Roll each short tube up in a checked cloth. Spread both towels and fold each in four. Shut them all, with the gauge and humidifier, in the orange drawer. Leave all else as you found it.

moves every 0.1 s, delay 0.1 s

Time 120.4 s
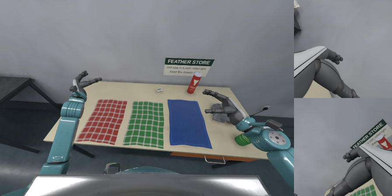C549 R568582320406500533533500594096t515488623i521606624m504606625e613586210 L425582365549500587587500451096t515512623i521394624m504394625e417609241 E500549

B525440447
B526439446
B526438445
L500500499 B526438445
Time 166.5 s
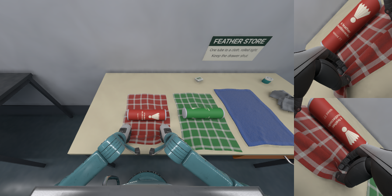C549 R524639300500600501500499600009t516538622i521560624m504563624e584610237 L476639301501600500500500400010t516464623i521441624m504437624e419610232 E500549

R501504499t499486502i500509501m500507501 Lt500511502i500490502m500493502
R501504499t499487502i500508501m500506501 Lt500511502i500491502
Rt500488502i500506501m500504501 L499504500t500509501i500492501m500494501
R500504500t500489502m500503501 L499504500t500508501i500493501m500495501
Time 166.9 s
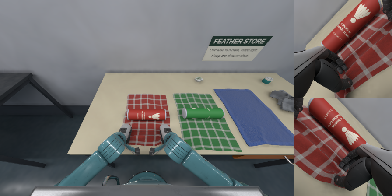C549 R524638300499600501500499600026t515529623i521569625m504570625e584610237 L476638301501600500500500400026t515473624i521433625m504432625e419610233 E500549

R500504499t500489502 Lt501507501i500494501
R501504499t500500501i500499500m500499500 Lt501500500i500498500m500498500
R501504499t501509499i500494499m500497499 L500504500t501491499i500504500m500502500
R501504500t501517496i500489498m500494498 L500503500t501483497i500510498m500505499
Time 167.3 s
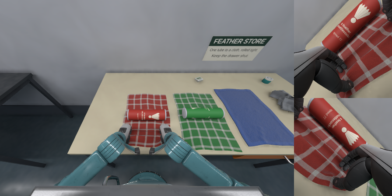C549 R524638300499600500500500600031t515525625i521571625m504571625e584610238 L476638301501600500500500400033t515477624i521429625m504429625e419610233 E500549

Rt502520494i500488497m500494498 Lt502477493i500515496m500508498
R500502501t502517494i500489497m500494498 Lt502476491i499516495m500509497
R500501500t501508498i500495499m500496500 L499503500t501487496i500509498m500506499
R500502500t500500501i500499500m500498501 Lt500498500i500502500m500502500
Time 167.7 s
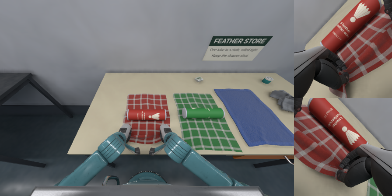C549 R524639300500600500500500600003t517544619i521559623m504564623e584610237 L476639300501600500500500400001t516456619i520442622m504438623e420610232 E500549

Rt499497502i500501501m500500501 L500503500t500501501i500500501m500500501
R500503500t499495502m500500501 L500503500t500503502m500500501
R500504500t499495502i500502501 Lt499505502i500498501
Rt499495502i500503501 Lt499505502i500497501
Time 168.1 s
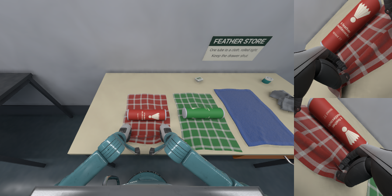C549 R524639301500600501500499600004t516541621i521559623m504562623e584610237 L476639301501600500500500400003t516459621i521443623m504439623e419610233 E500549

Rt499494502i500504501m500502501 Lt500505502i500496502m500499502
L500504500
Rt499492502i500504501m500502501 Lt500506502i500495502m500498502
R501503500t499490502m500502501 Lt499508501i501494501m500496501
Rt499490502i500504501m500502501 L500504500t499509501
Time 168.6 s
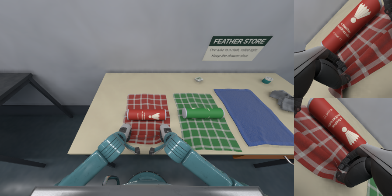C549 R524639301499600501500499600009t515538622i521561624m504562624e584610237 L476639301501600500500500400007t516463623i521441624m504439624e420610233 E500549

Rt500490502i500504501m500502501 L499503500t500509501i501494501m500495501
R500504499t500491502i500503501m500502501 Lt500508502i500494502
R500504499t500496502 Lt500501501i500498501m500499501
Rt501505500i500497500m500499500 Lt501492499i500503500m500502500
R500503500t501513497i500492498m500496499 L500504500t501485496i499508498m500505499
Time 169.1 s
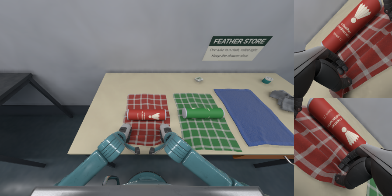C549 R524638301499600501500499600017t515533623i521564625m504564625e584610238 L476638301501600500500500400019t515470624i521437625m504435625e420610233 E500549

Rt502517494i500488496m500493498 Lt502484495i499509497m500506498
Rt502518493i500488496m500493498 Lt501485494i499510496m500506498
Rt501511496i500492498 Lt501491497i500506498
R501503500t501509497i499493498 Lt501493498i500505499m500502500
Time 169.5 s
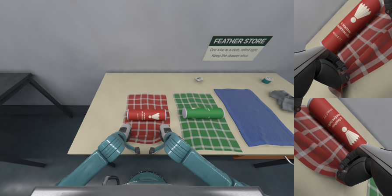C549 R524639301500600500500500600001t516543621i521558623m504560624e584610237 L476639301501600500500500400001t516458621i520443623m504441623e420610233 E500549

Rt500507497i499494498 L500503500t500494498m500502500
Rt500504499i500497499m500498500 Lt500496499i500504499
Rt500501500i500499500m500499500 L500504500t500499500i500502500m500501500
R501504500t500504499i500496499m500498500 Lt500496499i500503499m500501500
Lm500501500
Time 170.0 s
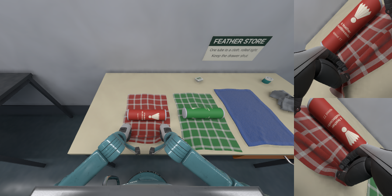C549 R524639301499600501500499600001t516542622i521558624m504559624e584610237 L476639301501600500500500400001t516459622i521444624m504442624e420610233 E500549

Rt501511496i500492498m500495499 L500503500t501489496i500507498m500504499
R501504500t502517493i499488496m501494498 Lt502483493i500511496m500506498
Rt503522490i499485494m501492497 L500504500t502478490i499515494m500507497
R500503500t503524489i499484493m500491497 L500504500t502477489i499516493m501508497
R501503501t503524488m500491496 Lt502476488
R501504501t503524488i499482492 L499503501i499517492
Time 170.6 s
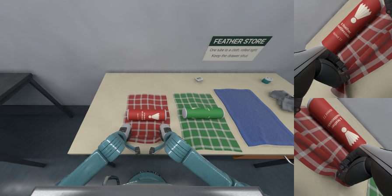C549 R524639301499600501500499600000t516542622i521557624m504557624e584610238 L476639301501600500500500400000t516458622i520444624m504445623e420610233 E500549

R501504501500500499500t503525488m501491496 Lt502476488i499517493m500506497
hold
Li501518492
Rt504525487i502481492 L500504500t502475488m500506497
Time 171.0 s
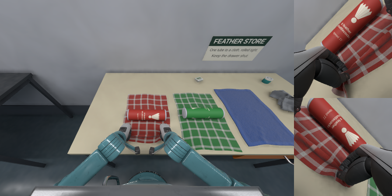C549 R523639301500600501500499600000t515542622i518557624m505556624e584610238 L476639302501600500500500400000t516457622i521443624m504446623e420610233 E500549

Li497518492
Lm500506498
Rt501526487m500491496 Li495517493
hold
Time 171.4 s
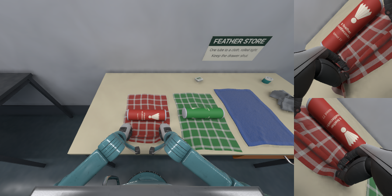C549 R524639302500600502500498600000t519542623i525556624m505556624e584610238 L476639302501600500500500400000t515456622i523444624m504447623e420610233 E500549

Lt504476488i497518492
Lm501506497
Lm501507497
R500502499 L500502500t503475487i491513494
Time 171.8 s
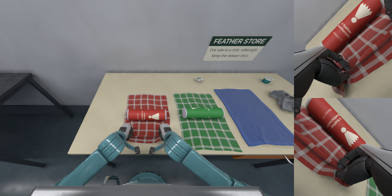C549 R524639302500600502500498600000t519542623i526556624m505556624e584610238 L476639302501600500500500400000t516456622i529448623m504447623e420610233 E500549

R500500499 L500499500
R500496501498500500500 L499495501i493515493
R501491502 L499491502500500501500i497518492
R501487503 L499488504
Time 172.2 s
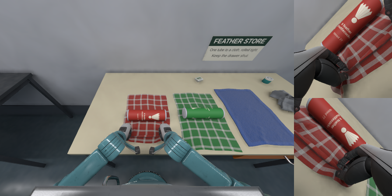C549 R524638301500600500500500600000t519542623i526556625m505555624e583610238 L476638301501600500500500400000t512455622i521445624m503446624e420610233 E500549

R501486504499500500500 L500486505500499501500
R500486506 L500485506m501510495
R500485508501500500500 L500484507501500500500i492515493
R500484509 L499484509502500500500i492514493
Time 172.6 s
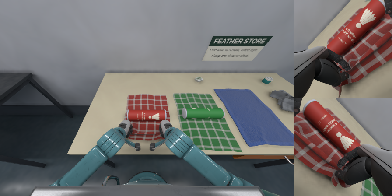C549 R524632303500600499500501600000t519542623i526556625m505555624e581610241 L476632303499600500500500400000t515455622i528448624m503446625e422611237 E500549

R500483511502500500500 L500484511t504475487
R500484513502500500500 L500484514502500500500i493516492
R501486514502500500500 L499485514i497518491
R501488515 L499487514501500500500
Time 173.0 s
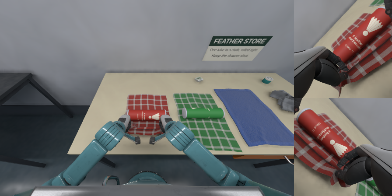C549 R524625308500600502500498600000t519542623i526556625m505555624e579610246 L476625308499600502500502400000t513454621i523446625m503446625e425610242 E500549

R501488516501500500500 L500489515501500500500t505476488
R500489516502500500500 L500490517502500500500
R500491517 L499491518
R501492517e499495515 L500491517501500500500
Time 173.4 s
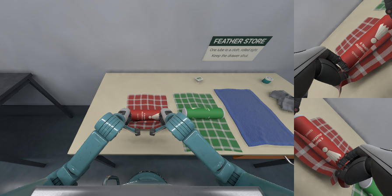C549 R524620314500600504500496600000t519542623i526556625m505555624e577609252 L476620315499600504500504400000t513453622i524446625m503445625e427610248 E500549

R501493516501500500500 L500493515501500500500
R501495513 L500495513
R500497510501500500500 L499497510501500500500
R500499506 L499499506
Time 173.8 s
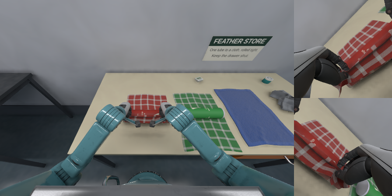C549 R524617321500600505500495600000t519542623i526556625m505555624e576607258 L476617321499600506500506400000t513453622i524446625m503445625e429609254 E500549

R500499503
hold
hold
hold
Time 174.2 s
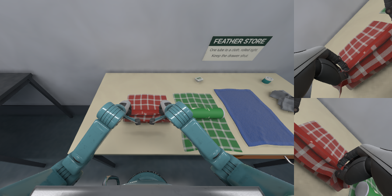C549 R524616323500600505500495600000t519542623i526556625m505555624e575607259 L476617323499600506500506400000t513453622i524446625m503445625e429608255 E500549

R500501503 L500500504e497498504
R500501507 L500500508
R500500512 L500500512
R500501514 L501500514499501499500
R500501515499500500500 L501500516
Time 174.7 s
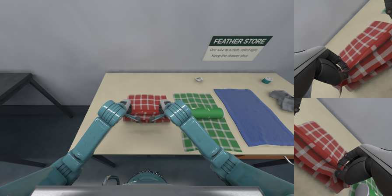C549 R524617326500600505500495600000t519542623i526556625m505555624e575606260 L476617326499600506500506400000t513453622i524446625m503445625e429607257 E500549

R500501516 L500501516499500500500
R500501516 L500501515499500500500
R500501515 L500500515
R500501515499499500500 L500501516499500500500e497493514
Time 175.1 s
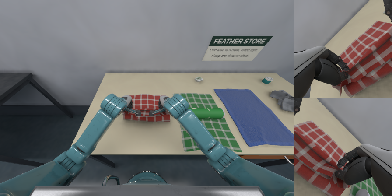C549 R524617332500600504500496600000t519542623i526556625m505555624e573605264 L476617332500600504500504400000t513453622i524446625m503445625e430606262 E500549

R500501516e503492515 L500502515e492490517
R500502516499500500500e507489517 L500502516499500500500e495492515
R501503515499500500500e505491514 L500503515498500499500
R500503513498500500500 L500503513
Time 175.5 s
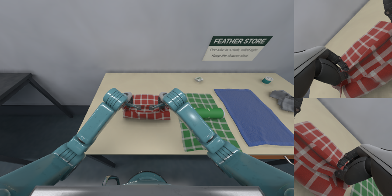C549 R524618339500600503500497600000t519542623i526556625m505555624e574601270 L476617339500600503500503400000t513453622i524446625m503445625e429602268 E500549

R500503512 L500503512499500500500
R500502509 L500502509
R501502506500500500500 L500501506
R500501503 L500501503
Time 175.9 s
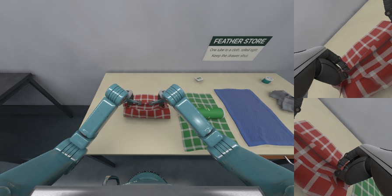C549 R524619344500600501500499600000t519542623i526556625m505555624e574599273 L476619344500600501500501400000t513453622i524446625m503445625e430601271 E500549

hold
hold
hold
R500500503499500500500 L500500502499500500500e497497504
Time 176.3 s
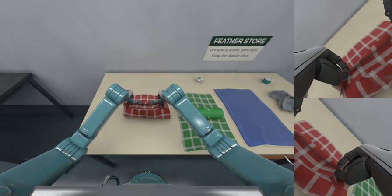C549 R524619344500600501500499600000t519542623i526556625m505555624e573599273 L476619345500600501500501400000t513453622i524446625m503445625e431601271 E500549

R500500506 L500501506e495494508
R500501509498500500500e500494508 L499502509498500500500e496492510
R500503510498500500500e502492510 L500502510e498492510
R501503511498500500500e502491510 L500502511498500500500
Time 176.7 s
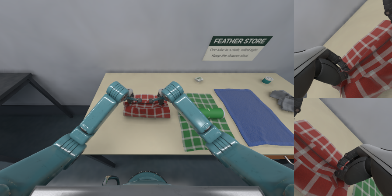C549 R524619347500600498500502600000t519542623i526556625m505555624e573598275 L476619347500600498500498400000t513453622i524446625m503445625e429599274 E500549

R501504511498500500500e501492510 L500504510497500500500
R500504511498500500500e499493508 L500504510497500500500
R500504509497500501500 L500505509
R500504508 L500505509498500500500
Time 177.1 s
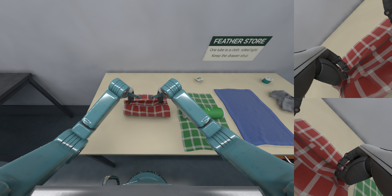C549 R524621352500600495500505600000t519542623i526556625m505555624e573594280 L476621352500600495500495400000t513453622i524446625m503445625e430596278 E500549

R500505508498500500500 L500505508498500500500e498494508
R500506508498500500500 L500506507498500500500e496492508
R500506507498500500500 L499507507498500500500e497493507
R500507506498500500500 L499507507498500500500
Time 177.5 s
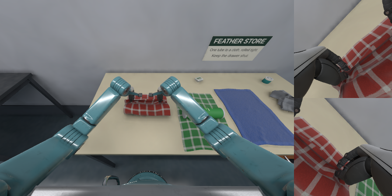C549 R524623355500600492500508600000t519542623i526556625m505555624e571593282 L476624355500600492500492400000t513453622i524446625m503445625e431594281 E500549

R500509506498500500500 L500508506498500500500
R501510506498500500500 L500509506498500499500
R501510505498500500500 L500510505498500500500
R500509505498500500500 L500510504498500500500
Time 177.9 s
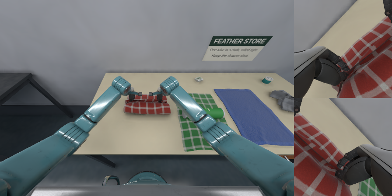C549 R524627357500599488500512599000t519542623i526556625m505555624e570592283 L476627357500599488500488401000t513453622i524446625m503445625e431592282 E500549

R500509504 L500509503
R500507502499500500500 L500507503499500500500
R500505501 L500505502
hold
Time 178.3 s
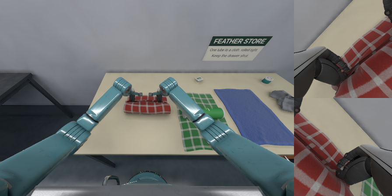C549 R524630359500599486500514599000t519542623i526556625m505555624e568591284 L476630359500599486500486401000t513453622i524446625m503445625e433592283 E500549

hold
hold
R501501501t500524489i494484493 L499501501t505479489i496517492m502510495
R501502502t498512495i494491496m500497498 L500502502t503491496i497509496m501505497
R500502503500501500500t497498501i496499500m499503501 L500502503t502507502i498498500m501498500
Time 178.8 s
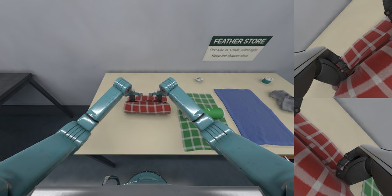C549 R524631359500599486500514599000t519542623i526556625m505554624e568591284 L476631359500599486500486401000t513453622i524446625m503445625e433592283 E500549

R500502503t497492502i498502501m499506502 L499502503t502511502i498497500m501497500
R500501503t498488502i499505501m499509502 L499501503499500500500t502517503i498492500m501494500
R500500503t498491501i499503500m500503500 L500501503t502512502i498496500m500497500
R500500504t499491500i500506500m500505500 L501501503t501513501i499493500m500494500
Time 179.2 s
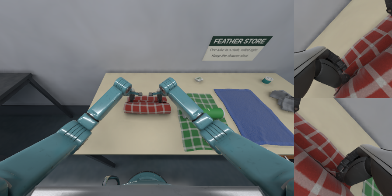C549 R524632360500599486501514599009t515536624i521559626m504560625e567591284 L476632360500599486500486401006t515463624i521442625m504441625e434591284 E500549

R500500504t500499500i500501500m500501500 L501500503t500503500i500498500m500497500
R499500503t501496500i500506500m500506500 L500500503t499503499i501495500m500494500
R499501503t501499500i500502500m500502500 L500500503t499500499i501497500m500497500
R500501503t500495500i500506500m500506500 L500500503t500504500i500494500m500495500
